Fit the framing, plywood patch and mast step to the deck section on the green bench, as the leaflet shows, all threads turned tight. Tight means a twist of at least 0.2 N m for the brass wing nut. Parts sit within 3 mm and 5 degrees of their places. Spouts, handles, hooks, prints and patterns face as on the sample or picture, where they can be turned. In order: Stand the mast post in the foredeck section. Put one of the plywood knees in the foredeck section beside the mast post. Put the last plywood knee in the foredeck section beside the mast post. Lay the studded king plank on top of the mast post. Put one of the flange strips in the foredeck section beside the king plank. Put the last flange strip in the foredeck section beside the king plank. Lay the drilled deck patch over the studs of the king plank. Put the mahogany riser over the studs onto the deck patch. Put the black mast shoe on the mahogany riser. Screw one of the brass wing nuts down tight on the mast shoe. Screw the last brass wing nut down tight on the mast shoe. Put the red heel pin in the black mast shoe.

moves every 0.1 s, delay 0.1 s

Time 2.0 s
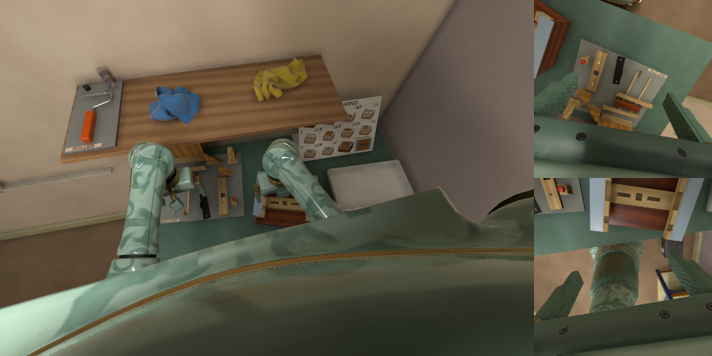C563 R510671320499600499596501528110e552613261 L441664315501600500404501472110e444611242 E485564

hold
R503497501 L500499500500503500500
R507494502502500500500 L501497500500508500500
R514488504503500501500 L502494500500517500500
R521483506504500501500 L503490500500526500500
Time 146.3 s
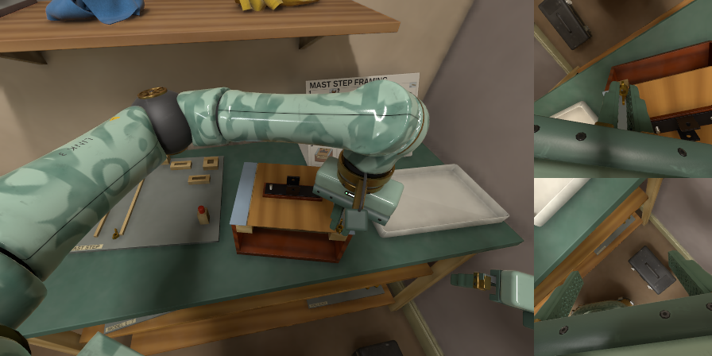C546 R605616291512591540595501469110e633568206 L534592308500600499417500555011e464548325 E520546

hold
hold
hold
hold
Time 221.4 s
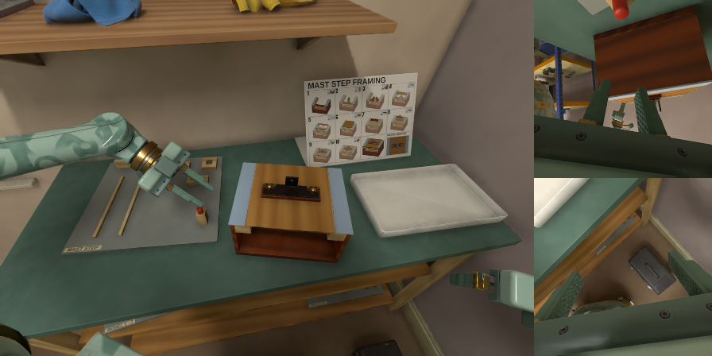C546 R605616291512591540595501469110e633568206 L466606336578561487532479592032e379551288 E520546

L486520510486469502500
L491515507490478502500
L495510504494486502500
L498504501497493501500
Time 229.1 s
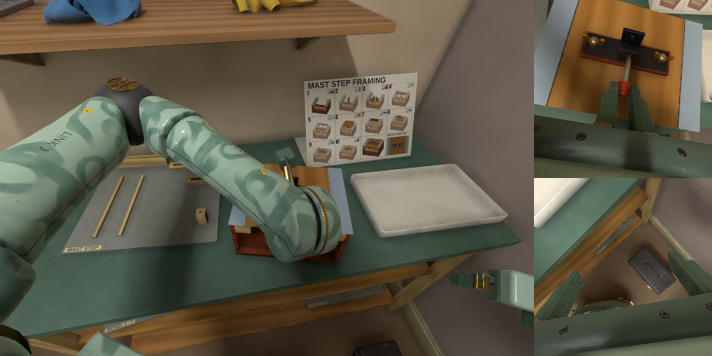C546 R605616291512591540595501469110e633568206 L514598325505576565600501492014e450546327 E520546

L500500505
L500500505
L500500504
L500500504
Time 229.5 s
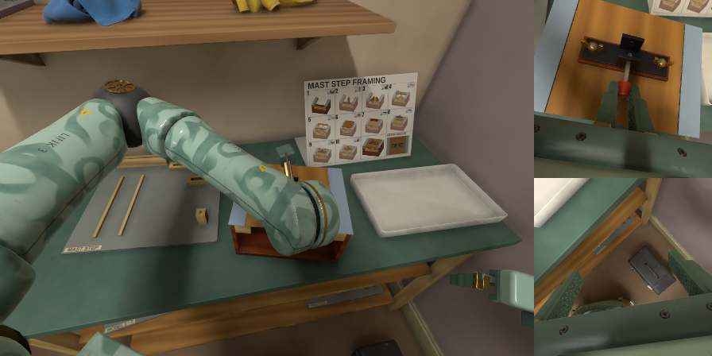C546 R605617291512591540595501469110e633568206 L514598327505576565600501492014e449547327 E520546

L500500505
L500500505
L500500505
L500500503
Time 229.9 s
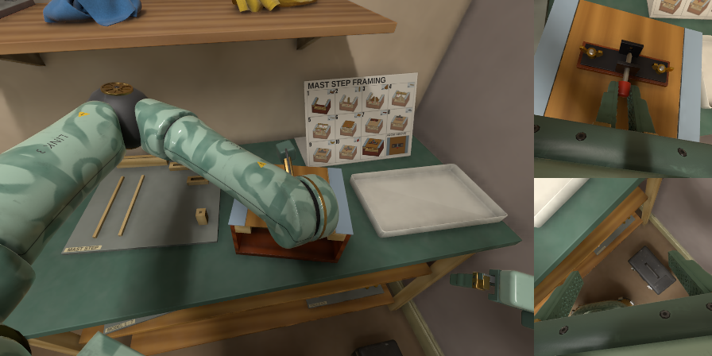C546 R605617291512591540595501469110e633568206 L514598329505576565600501492014e448548327 E520546

hold
L500500500
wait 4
L501500501
L501500503
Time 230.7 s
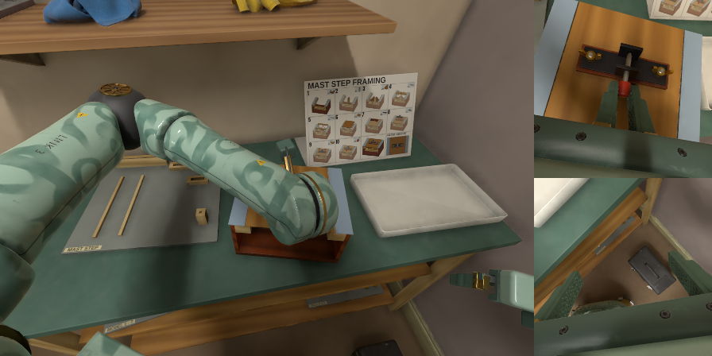C546 R605616291512591540595501469110e633568206 L514598330505576565600501492014e448548327 E520546

L500500504
L500500504
L500500504
L500500505
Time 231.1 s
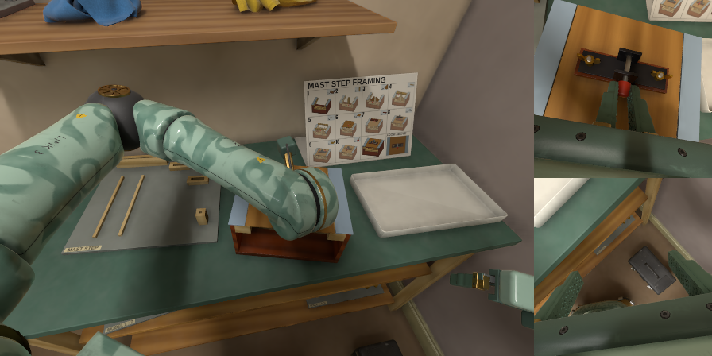C546 R605616291512591540595501469110e633568206 L514598331505576565600501492014e447548327 E520546

L500500505
L501500504
L500500503
L500500500
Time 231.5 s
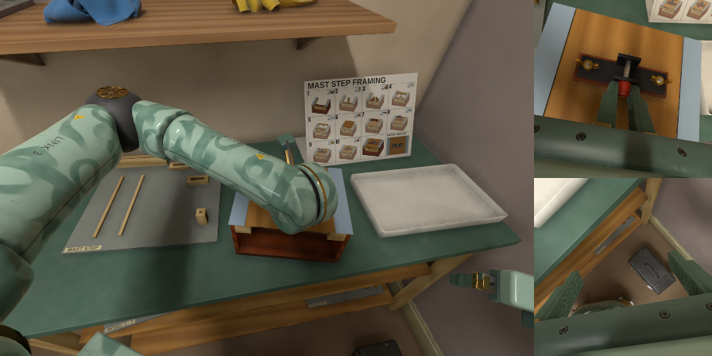C546 R605616291512591540595501469110e633568206 L514598333505576565600501492014e446549327 E520546

hold
hold
hold
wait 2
L500500499500500500518
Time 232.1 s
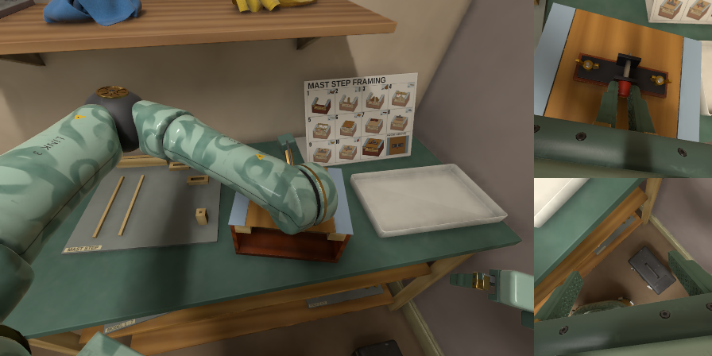C546 R605616291512591540595501469110e633568206 L515598333505576565600501492014e446549327 E520546

hold
hold
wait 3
L500498500
L500495500
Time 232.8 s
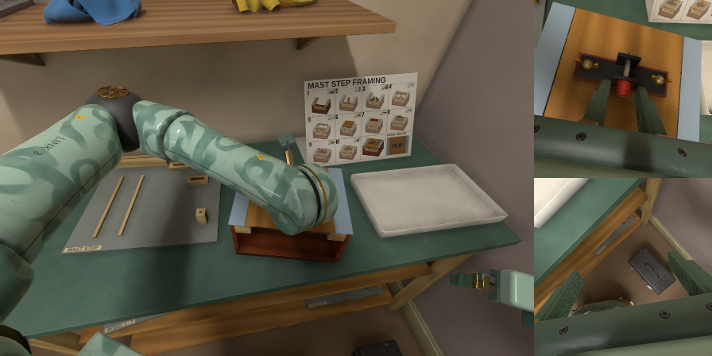C546 R605616291512591540595501469110e633568206 L515598333505576565600501492032e446549327 E520546

L499491500
L498488500499500500500
L492485500497500500500
L485484501495500500500
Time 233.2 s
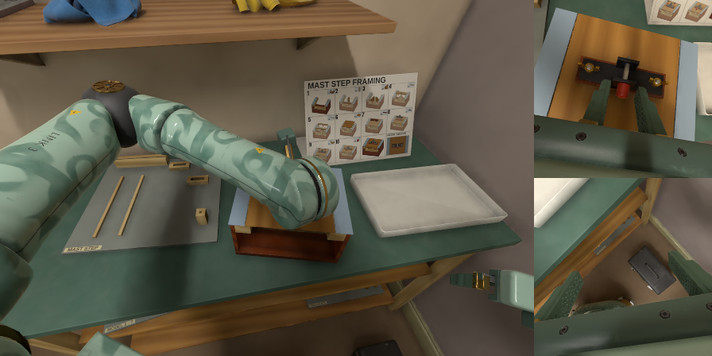C546 R605617291512591540595501469110e633568206 L514594333505577564600501492032e444545328 E520546

L474487502493500501500
L464491504491500501500
L455497505489500501500
L450502505488499502500
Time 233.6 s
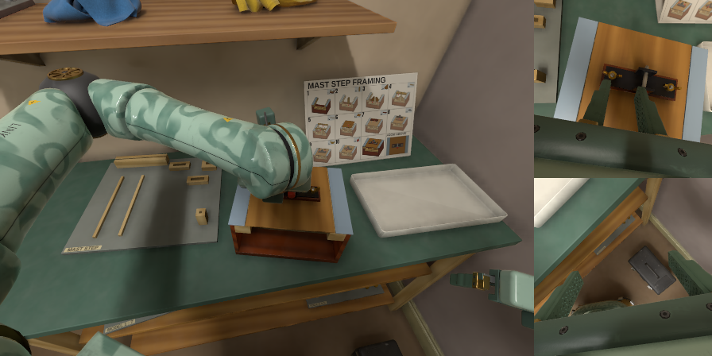C546 R605617291512591540595501469110e633568206 L499590334504585553600500492032e426543325 E520546

L447504504487499502500
L447504502487500501500
L447504501488500501500
L448504500489500502500
